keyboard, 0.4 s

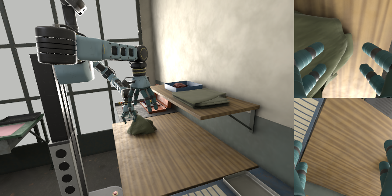R -38 207 663, 0 100 0, -72 0 70, 112, tips 19 -66 131, 19 66 131, -19 66 131, -19 -66 131. L -171 470 1137, 1 100 0, -96 1 -27, 54, tips 18 35 131, 19 -35 131, -19 -35 131, -19 35 131. Base. Camera 589, -2 25 97, 100 8 0

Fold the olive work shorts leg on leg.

L> d2 f38 w9 x2 thumb 0 3 1 index 0 -6 0 middle 0 -5 0 ring 0 5 0
